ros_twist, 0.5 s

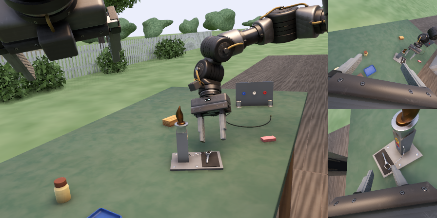R 473 87 56, -43 43 -80, 86 47 -21, 50. L 367 491 329, 70 -39 -59, -41 -91 11, 110. Camera -17 627 361, 76 -58 -28, -62 -78 -8

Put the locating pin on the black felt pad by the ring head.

right_twist: {linear: {x: 0.056, y: -0.055, z: 0.166}, angular: {x: 0.00, y: 0.00, z: 0.00}}
right_gripper: {position: 0.050}
left_twist: {linear: {x: 0.000, y: 0.000, z: 0.000}, angular: {x: 0.00, y: 0.00, z: 0.00}}
left_gripper: {position: 0.110}
